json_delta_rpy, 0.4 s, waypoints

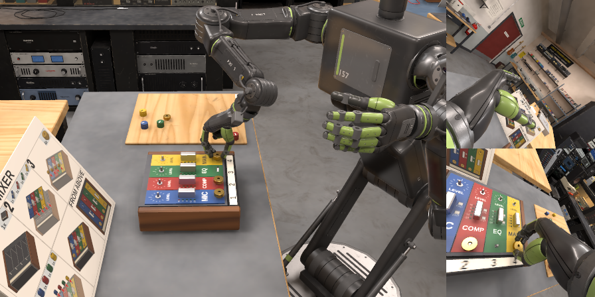R 448 -133 94, 1 2 -100, 54 -84 -1, 17, tips 15 30 124, 24 62 125, 6 63 124, -10 43 56, -22 42 51. L 469 256 419, 63 -77 9, -76 -64 -13, 96, tips 15 12 123, 21 -106 124, 4 -106 125, -13 -107 122, -28 -104 102. Base. Camera 1007 710 782, -47 -69 -55, -83 56 2

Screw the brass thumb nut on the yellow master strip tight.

{"right": {"position": {"x": 1.2, "y": 0.0, "z": -0.7}, "rotation": {"roll": -0.8, "pitch": 0.3, "yaw": -11.9}, "grip": 0.30, "thumb": {"thumb_x": 0.2, "thumb_y": -6.4, "thumb_z": 0.3}, "index": {"index_x": 0.2, "index_y": 7.6, "index_z": 0.2}, "middle": {"middle_x": 0.0, "middle_y": 7.1, "middle_z": 0.3}, "ring": {"ring_x": 0.0, "ring_y": -1.0, "ring_z": 2.0}, "little": {"little_x": 0.0, "little_y": -1.0, "little_z": 1.0}}, "left": {"position": {"x": 0.4, "y": 0.9, "z": -0.2}, "rotation": {"roll": 0.0, "pitch": -0.1, "yaw": 0.0}}, "base": {"forward": 0.1, "left": 0.0, "turn_left": 0.0}}
